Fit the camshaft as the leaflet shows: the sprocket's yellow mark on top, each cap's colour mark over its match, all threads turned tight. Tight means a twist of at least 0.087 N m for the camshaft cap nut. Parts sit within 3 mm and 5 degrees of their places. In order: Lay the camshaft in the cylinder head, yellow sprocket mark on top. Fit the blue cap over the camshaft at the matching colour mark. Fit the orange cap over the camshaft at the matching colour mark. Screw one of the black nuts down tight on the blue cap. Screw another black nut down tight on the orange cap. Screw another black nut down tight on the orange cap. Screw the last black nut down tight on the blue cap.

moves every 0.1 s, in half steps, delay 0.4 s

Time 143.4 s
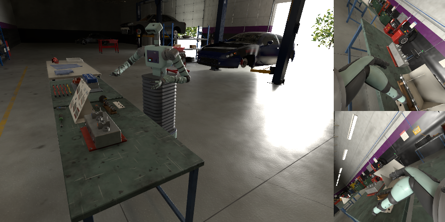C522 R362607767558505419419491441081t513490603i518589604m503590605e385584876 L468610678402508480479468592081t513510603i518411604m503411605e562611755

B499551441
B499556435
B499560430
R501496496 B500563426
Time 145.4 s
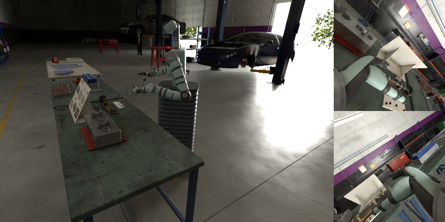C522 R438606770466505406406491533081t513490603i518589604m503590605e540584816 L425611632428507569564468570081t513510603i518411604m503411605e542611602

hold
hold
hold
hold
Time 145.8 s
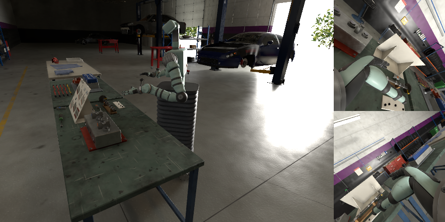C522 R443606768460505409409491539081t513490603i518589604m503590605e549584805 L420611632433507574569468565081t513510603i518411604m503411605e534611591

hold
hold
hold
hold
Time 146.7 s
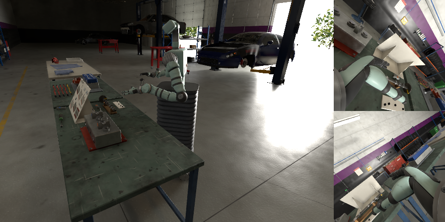C522 R442607769460505408409491539081t513490603i518589604m503590605e549584805 L420611632433508574569468565081t513510603i518411604m503411605e534611591

R499548498e488528510 L500548500499500498500e508548537
R499540498e490528509 L499540498e505544528
R499534498e492526509 L499534498e503540522
R501532497e492524509 L501534497e504538520
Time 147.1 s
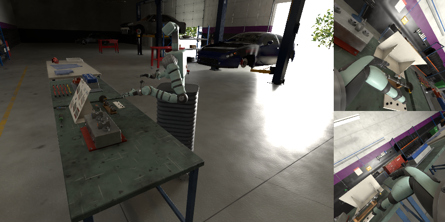C522 R443612769460505408409491539081t513490603i518589604m503590605e547586807 L420616632433508574568468565081t513510603i518411604m503411605e536617598

R501532497e491522511 L501534497e504538520
R501528497e491520511 L502530499501500502500e503540522
R501516497501500502500e494512513 L500516500e501538523
R502502499e495500510 Le500522519
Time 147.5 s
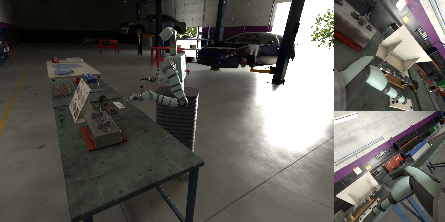C522 R442623769460505408408492539081t513490603i518589604m503590605e545593809 L420627632433509574568467566081t513510603i518411604m503411605e537627605

L501496497
hold
L503500497
R501498497
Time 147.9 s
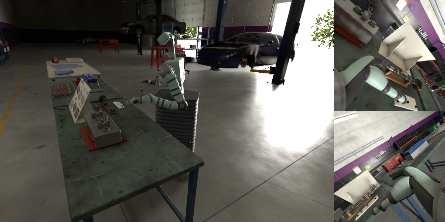C522 R442630769460505409409491540081t513490603i518589604m503590605e543597811 L420633632433508574568468566081t513510603i518411604m503411605e538635610

L494500496t500497501i500503501m500504500
L477498488t500491501i500509501m500509500e474508479
L455494479497500499500t500488501i500511501m500512500e449514458
L428492471486500494500t500488500i500512500m500512500e411522453
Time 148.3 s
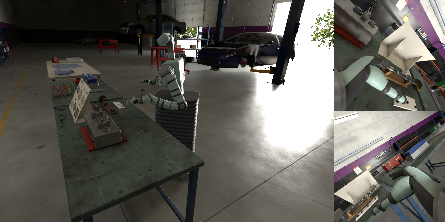C522 R443629769460505409409491540081t513490603i518589604m503590605e543596812 L420633632433508574568468565081t513510603i518411604m503411605e538636611

L409490470471500488500t500490500i500510500m500512500e383526462
L403488481457498482500t500492500i500506500m500508500e367522479
L408486494446496482500t500487500i500508500e363516493
L421486509442496483500t500498500i500502500m500502500
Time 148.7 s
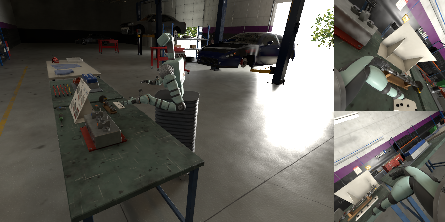C522 R443629769460505409409491540081t513490603i518589604m503590605e543596812 L415633630433509574569468566070t513502605i518420606m503419605e532638606

L435488521440496483500t500497500i500502500m500502500
L445490532439496486500t501482496i500512498m500509498
L453494542440498490500t500500499i500501500m500501500
L462498552441498492500t500504500i500498500m500500501e423490541
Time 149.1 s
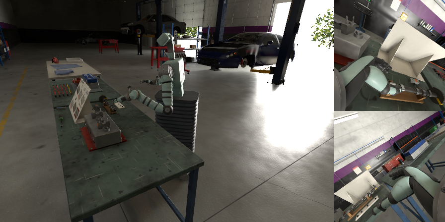C522 R442629769460505409409491540081t513490603i518589604m503590605e543596812 L395632626436538566565482574047t513490605i518430606m503430605e504642599

L471502560441496494500m500498501e434488544
L478504568440496496500e444488549
L485506576441496500500e450488554
L493512584442498502500e453486551
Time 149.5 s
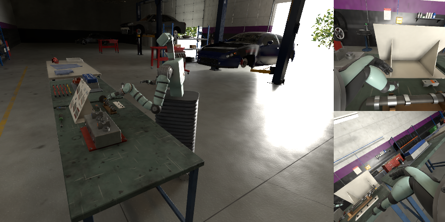C522 R442629769460505409409491540081t513490603i518589604m503590605e543596812 L381631632440569540563510577029t513479603i518438605m504436604e482642607

L498518591440498504500t500501500e456482554
L501524594441498506500e463482562
L503530589448498508500e471482568
L495536564464500507500e479484553
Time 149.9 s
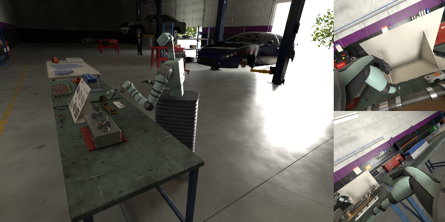C522 R442629769460505409409491540081t513490603i518589604m503590605e543596812 L376633646442581502561542567041t513487604i518433605m503434605e469639617

R501496497 L489536537482500504500e486486536
L492524513494500500500
L497508499
L501500496
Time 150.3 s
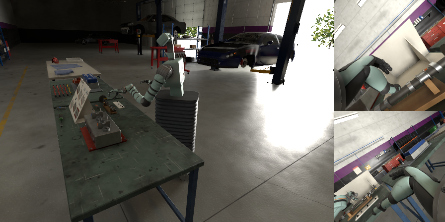C522 R442629769460505409409491540081t513490603i518589604m503590605e543596812 L375638665439571466557570543042t513488604i518433605m503434605e460636631

L501498496
hold
hold
L501498497
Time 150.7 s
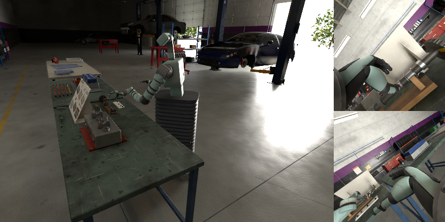C522 R442629769460505409409491540081t513490603i518589604m503590605e543596812 L373644670438567459556574536042t513488604i518433605m503434605e459634636

hold
L503496495
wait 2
L491508490
L479518486
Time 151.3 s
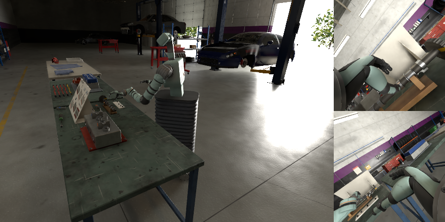C522 R442629769460505409409491540081t513490603i518589604m503590605e543596812 L373644670438567460556574537042t513488604i518433605m503434605e459634636

L473524481500498500500
L470528478
L470528478
L476524483
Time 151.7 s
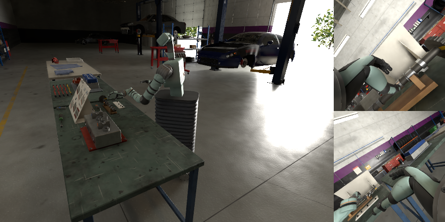C522 R442629769460505409409491540081t513490603i518589604m503590605e543596812 L372645669438567460556574537042t513488604i518433605m503434605e458634635

L488512489
L496502495
hold
L501498497
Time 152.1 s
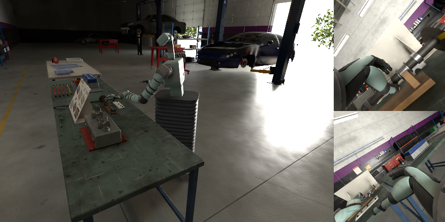C522 R442629769460505409409491540081t513490603i518589604m503590605e543596812 L365652664438567459556574537042t513488604i518433605m503434605e455631635

hold
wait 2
L499498498t500495500i500505500m500505500
L497500499501502502500
Lt500495500i500505500m500505500
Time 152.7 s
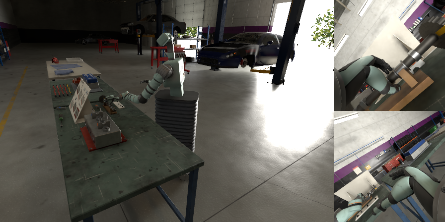C522 R442629769460505409409491539081t513490603i518589604m503590605e543596812 L363653664438567459556574537042t513488604i518433605m503434605e454631635

L501498497500500500500t500496500i500505500m500505500
Lt500496500i500505500m500505500
Lt500496500i500505500m500505500
Lt500496500i500505500m500505500
Lt500496500i500505500m500505500
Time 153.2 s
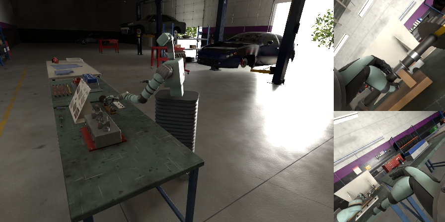C522 R442629769460505409409491540081t513490603i518589604m503590605e543596812 L363654664437567460556575537032t513483604i518439605m504439605e454631635

Lt500496500i500505500m500501500
Lt500496500i500505500m500500499
Lt500501500i500506500
Lt500494498i500505498m500505498
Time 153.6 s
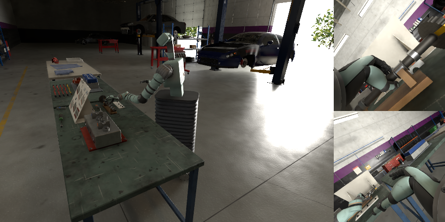C522 R442629769460505409409491539081t513490603i518589604m503590605e543596812 L363654664438567459556574537021t513479604i518445605m504445606e454631635

Lt502478492i499514494m500510497
Lt504466484i499522489m500514495
Lt505463480i499524487m501515494
Li499523487
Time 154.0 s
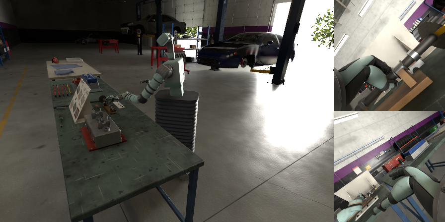C522 R442629769460505409409491540081t513490603i518589604m503590605e543596812 L363654664438567459556574537018t513477605i518449606m503444605e454631635

Li500517491
L506480500t504470483i500512494
L506468498i499512494m500508497
L504458499i499513493
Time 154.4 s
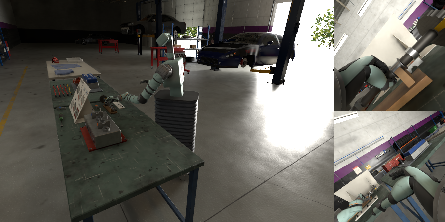C522 R442629769460505409409491539081t513490603i518589604m503590605e543596812 L362656663438567459556574537000t514468602i517460601m504454603e454631635

L503450501m499508496
L507438502t504470482i499516491m499508496e489494491
L507436502
L506442500t505470483i498517491m501505498
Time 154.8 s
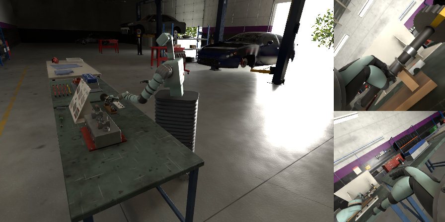C522 R442629769460505409409491539081t513490603i518589604m503590605e544596812 L363652663437567459556575537000t514467602i517459602m505455603e454631634

L506446498i499518490
L504454499t506470482
L504468499m500505497
L504480501
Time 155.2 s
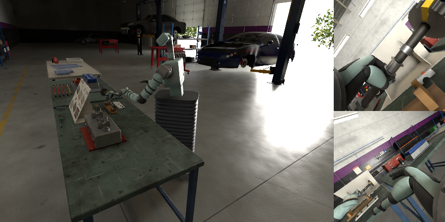C522 R442629769460505409409491539081t513490603i518589604m503590605e543596812 L363642664437567459556575537000t512465601i517460602m503459602e453630632

Lt506469482
Lt506469481
hold
L506488498
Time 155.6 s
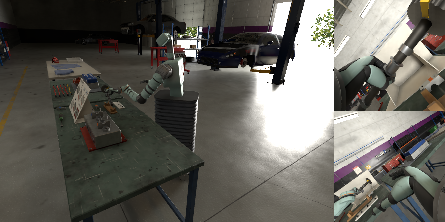C522 R442629769460505409409491539081t513490603i518589604m503590605e543596812 L363635664437566459556575537000t512465602i517460603m504458603e452630632

hold
hold
L504490501e491492497
Le471478482
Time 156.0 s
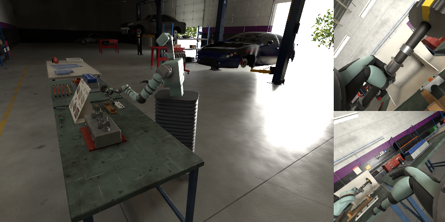C522 R442629769460505409409491539081t513490603i518589604m503590605e543596812 L363635664437566459555575537000t512465602i517460603m504459602e452630632

Le457464472
Li499519489m500507496e453456471
Le452452475
Le454450481
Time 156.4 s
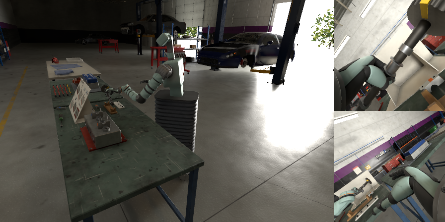C522 R442629769460505409409491539081t513490603i518589604m503590605e543596812 L363635664437566459555575537000t512465602i517460603m504459603e451629631

Le456446487
Le466454492
hold
hold
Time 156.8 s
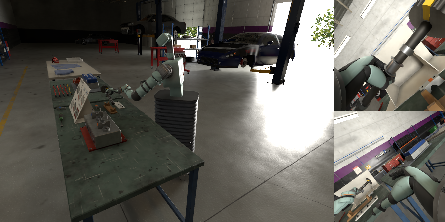C522 R442629769460505409409491540081t513490603i518589604m503590605e543596812 L363635664437566459555575536000t512465602i517460603m502460602e442621625

hold
hold
L506464498
L507440496
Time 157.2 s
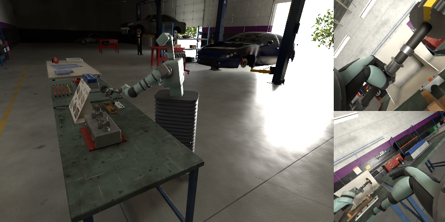C522 R442629769460505409409491540081t513490603i518589604m503590605e543596812 L363635664437566459555575536000t512465602i517460603m502460602e436613623

L512418484503500495500e488480476
L518408471504500492500e488478464
L525410452505500490500e497484451
L529420440508504487500e505488437
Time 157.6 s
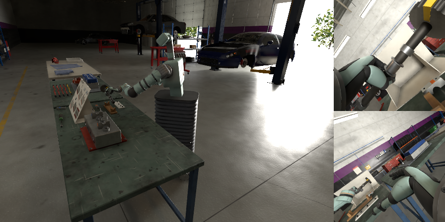C522 R442629769460505409409491539081t513490603i518589604m503590605e543596812 L363631664437566459555575537000t512465602i517460603m502460602e435613622

L529436438511512482500e509480424
L525450441512522479500e510466413
L524458444512526477500e514456405
L523464447509528476500e519448408
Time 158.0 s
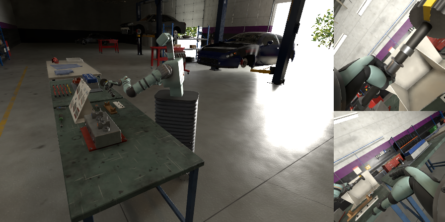C522 R442629769460505409409491539081t513490603i518589604m503590605e544596812 L367615656441571462560570539000t512465602i517460603m502460602e434609614

L521470447507528477500e526440410
L520472450507528477500e533434412
L520472450507528477500e541432418
L520472450505530477500e548432426
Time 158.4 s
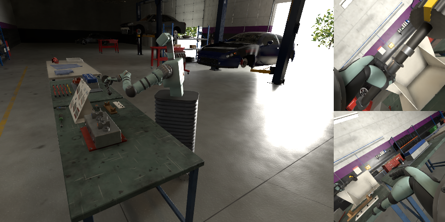C522 R442629769460505409409491539081t513490603i518589604m503590605e543596812 L372607644448582479576557532000t512465602i517460603m502460602e437603595

L520472452503530476500e549434436
L520474452501530477500e550434446
L518474452501530477500e552436452
L516474451500530479500e547438464
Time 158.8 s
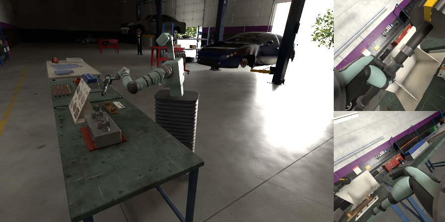C522 R442629769460505409409491539081t513490603i518589604m503590605e543596812 L375604634459591493590541516000t511465601i517460603m502459603e445589575

L516476453500530479500e545440471
L516476453498530480500e538450480
L516478453496530480500e527458487
L514480453494530481500e521464493
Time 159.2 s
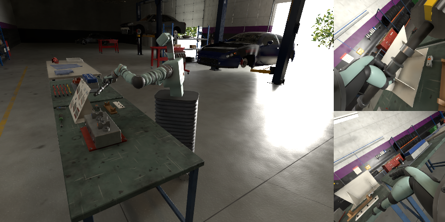C522 R442629769460505409409491539081t513490603i518589604m503590605e543596812 L379601623475597502597525494000t511465601i517460603m502459603e457576563

L514478453494530481500
L517480455493532483500
L515480455491532484500
L515480455491532484500
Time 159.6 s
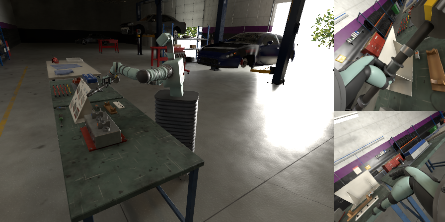C522 R442629768460506409409491539081t513490603i518589604m503590605e543596812 L383599613490599504595510471000t511465601i517460603m502459603e466565558

L516482457491532486500
L516482457489534487500
L516482457487534487500t507471482i499521487
L516484457486532488500
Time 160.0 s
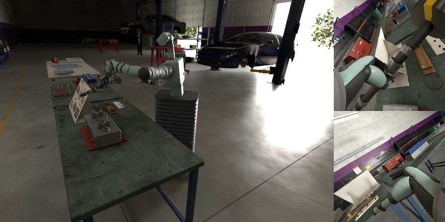C522 R442629768460506409409491539081t513490603i518589604m503590605e543596811 L385598603504600499586496449000t511464601i517459603m502459603e468560557

L516486459486532490500
L515486462489532491500
L512486477492520494500
hold
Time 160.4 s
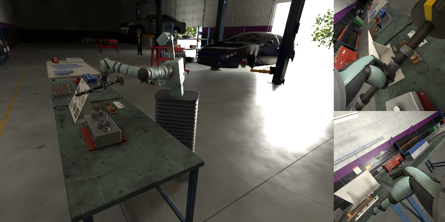C522 R442629768460506409409491539081t513490603i518589604m503590605e543596811 L388597592512599489569484429000t511464601i517459603m502458603e467561558

hold
hold
hold
hold
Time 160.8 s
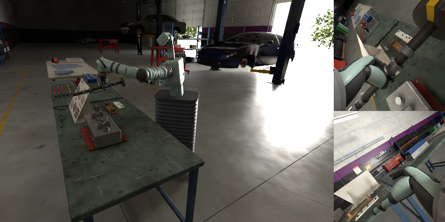C522 R442629768460506409409491539081t513490603i518589604m503590605e543596811 L390596585515597481554476419000t510463601i517459603m502458603e464562559

L506486504501500502500
L509486508
Lt508472483m503508494
hold
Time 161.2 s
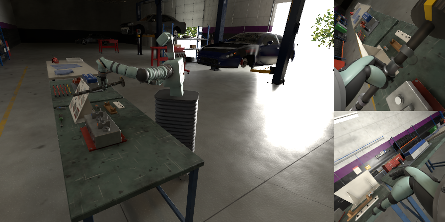C522 R442629768460506409409491539081t513490603i518589604m503590605e543596811 L390597585515597480554475419000t510463601i517459603m502458603e464562559

hold
L508484485496514499500
L514484464491530497500
L516486457488534495500
